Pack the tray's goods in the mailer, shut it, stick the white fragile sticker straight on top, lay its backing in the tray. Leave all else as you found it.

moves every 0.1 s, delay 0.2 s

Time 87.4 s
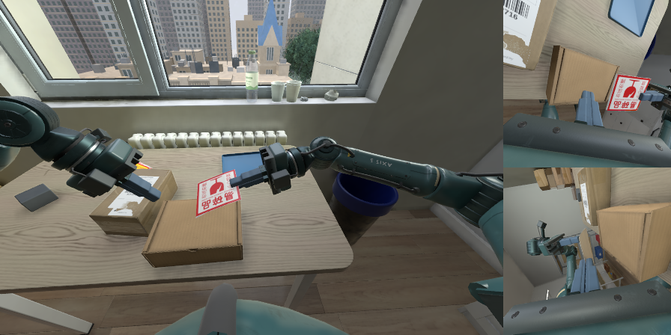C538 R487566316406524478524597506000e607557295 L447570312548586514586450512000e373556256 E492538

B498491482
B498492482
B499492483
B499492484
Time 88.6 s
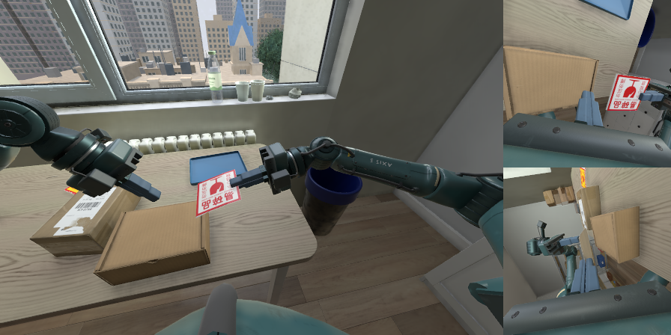C538 R487566316406524478524597506000e606557296 L447570312548586514586450512000e373556256 E492538

hold
hold
R501516499 L515501500500498501500
R502530499 L531501500500497501500
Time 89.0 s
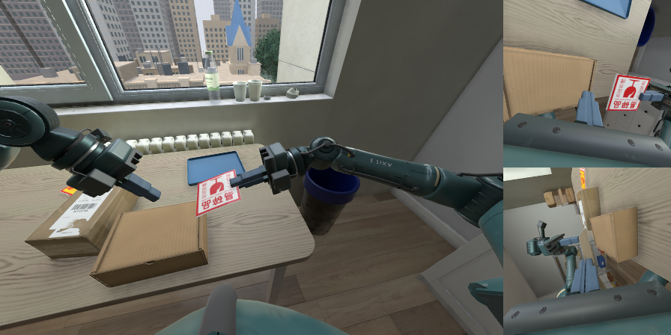C538 R487566316406524478524597506000e607557295 L447570312548586514586450512000e373556257 E492538

R503529499 L538501501500496501500
R502518499 L537500501499496501500
R501509499 L537501500499496501500
L536503501500497501500
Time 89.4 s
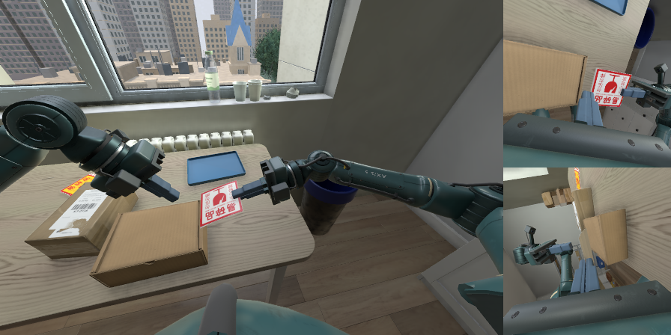C538 R488575316406524477523597506000e607561294 L459570312546587516586452516000e377557264 E492538

L528513502500498501500
L520523503
L514527503
L511525502
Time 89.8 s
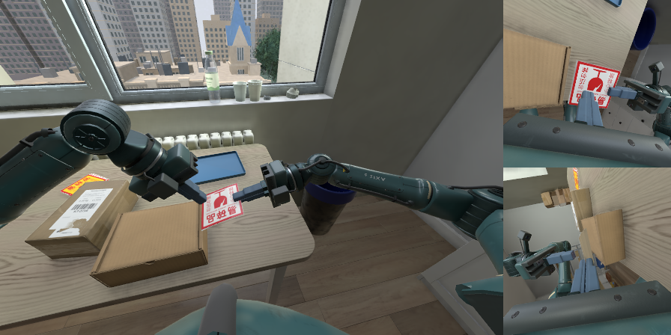C538 R488577316406524478524597506000e607562293 L473574313544588517586453520000e386558275 E492538

L506519501
L500510500
L490493498500500501500
L481478496
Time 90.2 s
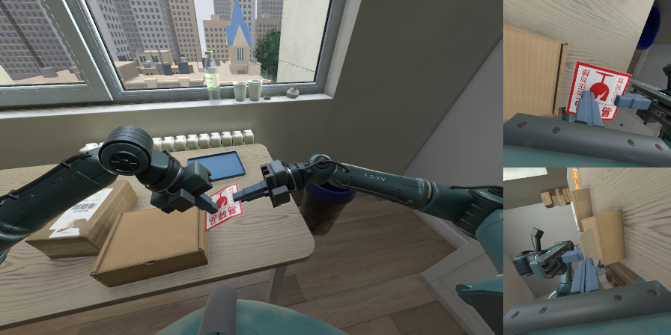C538 R488577316406524478524597506000e607562293 L477583314544588517586453520000e389564276 E492538

L471474493
L466480492500500499500
L476488494
L491496498
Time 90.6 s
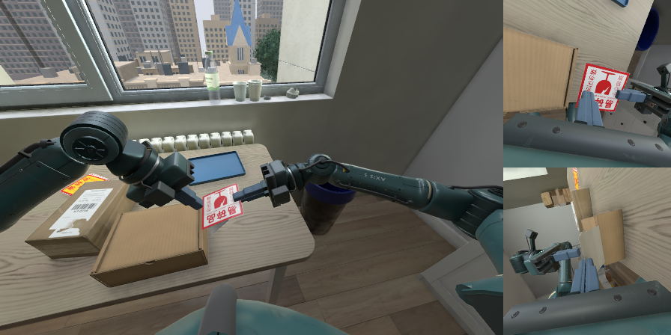C538 R488577316406524478524597506000e607562293 L469577312543588517587454520000e384560272 E492538

hold
hold
hold
hold
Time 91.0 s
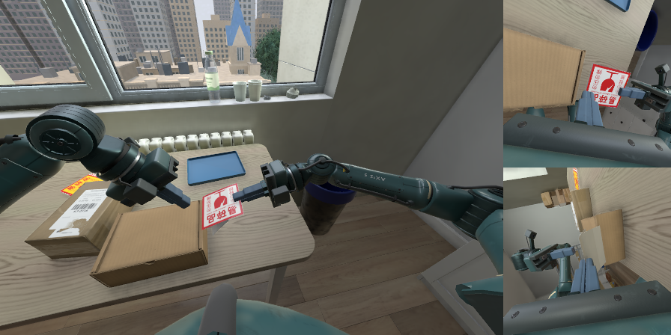C538 R488577316406524478524597506000e607562293 L463573311544588517586453520000e380559268 E492538

hold
hold
L501500500
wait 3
R493508499499499501500 L489502498
R486515497498499501500e488518503 L479503495501500499500
